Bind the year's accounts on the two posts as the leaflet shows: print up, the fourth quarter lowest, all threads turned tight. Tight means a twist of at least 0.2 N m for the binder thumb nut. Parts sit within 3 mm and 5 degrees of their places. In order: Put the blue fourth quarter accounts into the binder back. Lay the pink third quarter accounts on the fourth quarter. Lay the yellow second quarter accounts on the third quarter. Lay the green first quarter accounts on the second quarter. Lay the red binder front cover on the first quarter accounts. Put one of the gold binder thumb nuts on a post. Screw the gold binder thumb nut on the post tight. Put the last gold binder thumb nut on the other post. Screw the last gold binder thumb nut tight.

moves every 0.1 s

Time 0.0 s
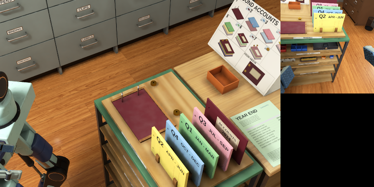C547 R402746411585548523542466416138e363641442

hold
B501501504
B502502513
B504505526
B506507538
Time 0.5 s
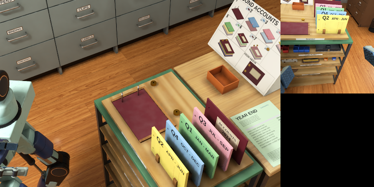C547 R407746414583548528547466418138e365641443

B508509549
B509511560
B510513567
B511514574
B512514576
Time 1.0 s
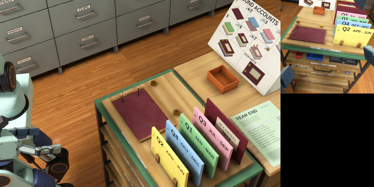C547 R425746433574548547565466432138e377641450

B511514575
B511514575
B510513570
B510512565
B509511557
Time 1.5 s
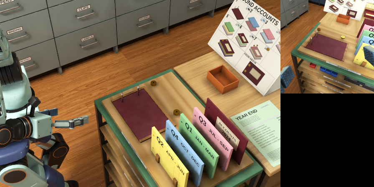C547 R440746457559548565581466452138e389641462

B507509547
B505507535
B504504523
B502502511
hold
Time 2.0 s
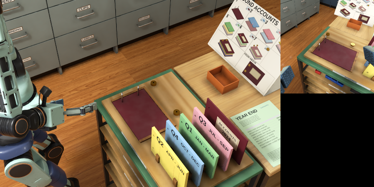C547 R443746468553548570585466460138e393641468

hold
hold
hold
R509499496500503501460
R519498491499506502460
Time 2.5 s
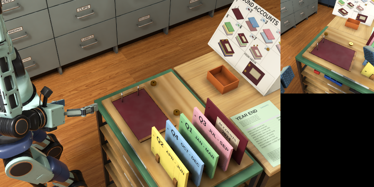C547 R445746466554549568584467457136e393641468

R532497486498509504460
R542496482498512505460
R549495479497514506460
R551494479497515506460
R551494480497516505460
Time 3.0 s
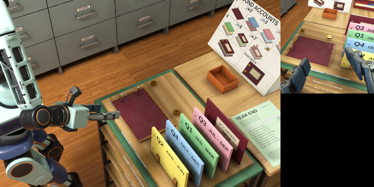C547 R469743456563557553575473440070e395640472

R552494481498518505463
R553494483498519506500
R552495486499519506500
R552495489499519506500
R548497492499519505500
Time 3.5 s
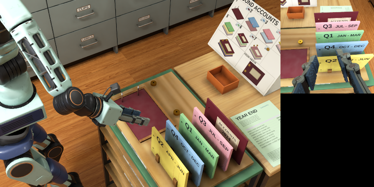C547 R498740448569566530555480419040e400641476

R546497497500520504500
R544498500501520503500
R542499504501520502500
R540501506501520502500
R536503510501520501500
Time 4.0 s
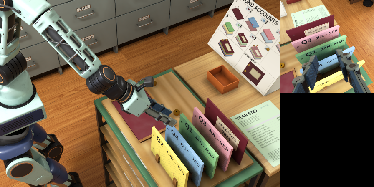C547 R521740449572570506524484404040e406642480

R533504513501520500500
R529505516502520499500
R527506518502519498500
R522508520501519497500
R519510521501519496500e518506520
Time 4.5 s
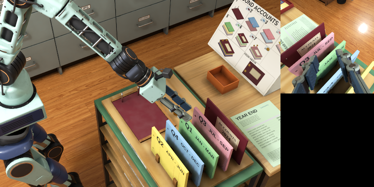C547 R535744459572568483488488401040e415644487

R514510521501519495500e517507517
R510511522500519495500e517507513
R503513521499518494500
R500514522499518493500
R495514522498518493500
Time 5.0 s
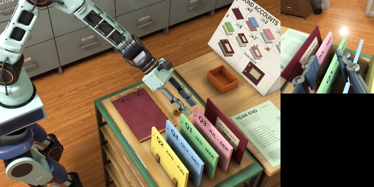C547 R538751470569560458454492412040e425648495

R490514521497517493500
R484515521497517492500
R480516520496517492500
R475515520495517492500
R471515520495517492500
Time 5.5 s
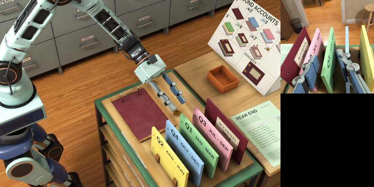C547 R528759482560546435428496431040e435656507

R465517521495517492500
R464521519494516493500
R469533513495514494500
R480544507496510496500
R491545500498506498500
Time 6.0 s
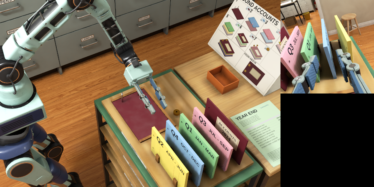C547 R513776489547534419413500450040e446671523

R498539497
R501528497500500500500
R501517498
R500508499
hold
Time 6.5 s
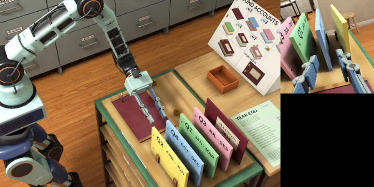C547 R513787488546534418413500451040e452682527

R500500500
hold
hold
hold
R506502494
R512505487
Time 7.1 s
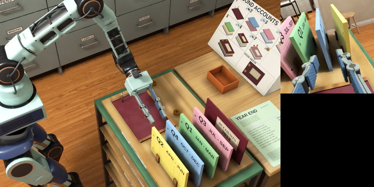C547 R514787487546534418413500451040e452682527

R516508481500499500500
R517509478500499500488
R515510478
R513509480
R509506485
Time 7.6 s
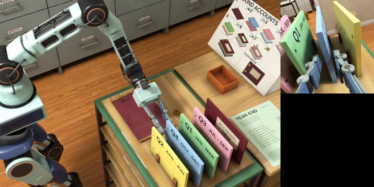C547 R522792476546534418413500451028e457687522

R506504490e504503491
R504502494
hold
hold
R499500501500500500472
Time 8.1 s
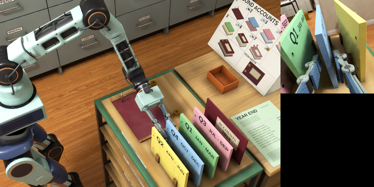C547 R524793473547534418413500450028e458689520

hold
hold
hold
hold
hold
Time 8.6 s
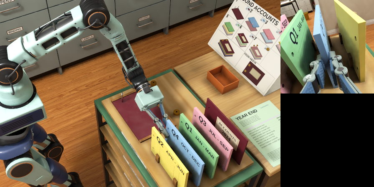C547 R524793473547534418413500450011e458689520

hold
hold
R500492501504499503500
R499482502509500505500
R497470504515501508500
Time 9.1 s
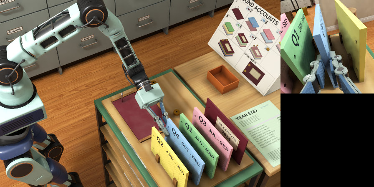C547 R523790474545541421413500450011e455682516

R495463506519500511500
R494459509521500513500
R493459512522501513500
R492463514522501513500
R492466515522500513500
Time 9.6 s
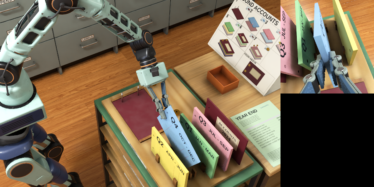C547 R520769479531578445413499450011e436656497

R491470516521500512500
R490471519520500512500
R485471527512499509500
R480470536504498505500
R476470541498497503500
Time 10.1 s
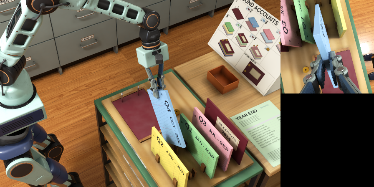C547 R513752492516594470414498448010e426649489

R475472541496495504500
R475482541492491506500
R475493539488488508500
R478505534485485510500
R481512529484484511500
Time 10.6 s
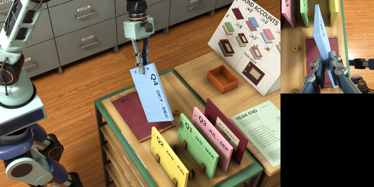C547 R500745513511589456427478436010e424648500

R484517524484484512500e526517521
R484518523483484512500e526520523
R485520523482484511500
R487521522482486511500
R489524518481488511500
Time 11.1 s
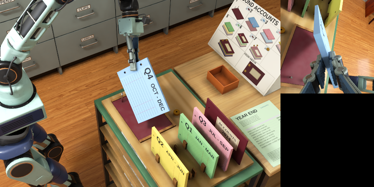C547 R492756526509573432455442432011e438660515

R491528515479489511500
R494530512478490510500
R495532510477491510500
R497533508477493509500e510555548
R498534507477494508500e499557552
